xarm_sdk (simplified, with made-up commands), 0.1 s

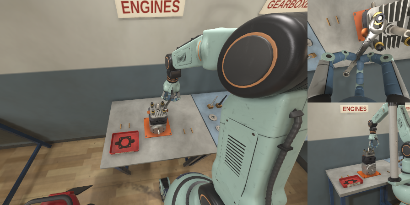R 464 36 257, -2 -3 -100, 67 74 -4, 7, tips 0 -15 135, 7 8 134, -6 7 134. Base. Head -8 50. Camera 47 199 744, 64 -9 -77, -14 -99 0
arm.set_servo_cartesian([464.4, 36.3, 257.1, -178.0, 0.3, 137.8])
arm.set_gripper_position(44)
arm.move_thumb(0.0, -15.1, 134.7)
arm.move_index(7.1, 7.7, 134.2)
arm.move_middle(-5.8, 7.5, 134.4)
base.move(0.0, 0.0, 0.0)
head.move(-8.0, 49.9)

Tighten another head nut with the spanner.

arm.set_servo_cartesian([459.6, 38.0, 257.2, -177.9, 0.3, 137.8])
arm.set_gripper_position(0)
arm.move_thumb(0.0, -7.0, 129.7)
arm.move_index(1.0, 0.7, 127.9)
arm.move_middle(0.2, 0.4, 128.2)
base.move(-0.1, 0.0, 0.0)
